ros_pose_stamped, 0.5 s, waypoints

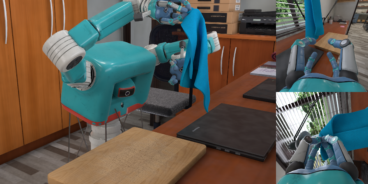R 554 -296 379, 97 -22 -7, 16 86 -49, 0, tips 0 -6 120, 7 0 121, 0 6 119, -10 0 123. L 495 -182 169, 47 -88 -4, -61 -36 71, 45, tips 0 30 123, 30 0 123, 0 -29 123, -30 0 123. Camera 952 -1126 399, -54 80 -27, 83 56 0
right_pose: {position: {x: 0.5536, y: -0.2960, z: 0.3793}, orientation: {x: -0.105, y: 0.724, z: -0.243, w: 0.637}}
right_gripper: {position: 0.0000}
right_thumb: {thumb_x: 0.0000, thumb_y: -0.0061, thumb_z: 0.1204}
right_index: {index_x: 0.0065, index_y: 0.0000, index_z: 0.1213}
right_middle: {middle_x: 0.0000, middle_y: 0.0056, middle_z: 0.1187}
right_ring: {ring_x: -0.0095, ring_y: 0.0000, ring_z: 0.1229}
left_pose: {position: {x: 0.4954, y: -0.1817, z: 0.1689}, orientation: {x: 0.714, y: -0.108, z: 0.410, w: 0.557}}
left_gripper: {position: 0.0454}
left_thumb: {thumb_x: 0.0000, thumb_y: 0.0296, thumb_z: 0.1231}
left_index: {index_x: 0.0295, index_y: 0.0000, index_z: 0.1230}
left_middle: {middle_x: 0.0000, middle_y: -0.0292, middle_z: 0.1229}
left_ring: {ring_x: -0.0295, ring_y: 0.0000, ring_z: 0.1230}

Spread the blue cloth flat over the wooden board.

right_pose: {position: {x: 0.5533, y: -0.2958, z: 0.3799}, orientation: {x: -0.103, y: 0.723, z: -0.243, w: 0.639}}
right_thumb: {thumb_x: 0.0000, thumb_y: 0.0206, thumb_z: 0.0960}
right_index: {index_x: -0.0307, index_y: 0.0000, index_z: 0.0799}
right_middle: {middle_x: 0.0000, middle_y: -0.0304, middle_z: 0.0820}
right_ring: {ring_x: 0.0312, ring_y: 0.0000, ring_z: 0.0791}
left_pose: {position: {x: 0.4953, y: -0.1817, z: 0.1689}, orientation: {x: 0.710, y: -0.113, z: 0.409, w: 0.562}}
left_thumb: {thumb_x: 0.0000, thumb_y: 0.0297, thumb_z: 0.1231}
left_index: {index_x: 0.0293, index_y: 0.0000, index_z: 0.1229}
left_middle: {middle_x: 0.0000, middle_y: -0.0293, middle_z: 0.1228}
left_ring: {ring_x: -0.0293, ring_y: 0.0000, ring_z: 0.1230}
